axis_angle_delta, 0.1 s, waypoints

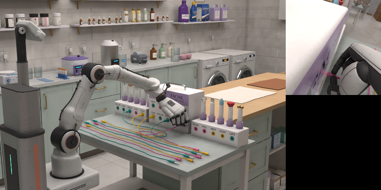R 739 -176 49, 36 1 -93, -1 -100 -2, 0, tips 23 53 154, 26 78 157, 9 64 89, -14 61 80, -31 60 72. Base. Camera -1011 -1597 746, 69 69 -22, 70 -71 0

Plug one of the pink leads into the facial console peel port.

position: 0.8 0.0 0.1; rotation: 0.30 -0.92 0.26 0.1; thumb: 0.5 1.8 -1.0; index: 0.4 -1.7 -1.0; middle: 0.0 -0.1 0.0; ring: 0.0 0.0 0.0; little: 0.1 0.0 0.1
base: 0.0 0.0 0.0
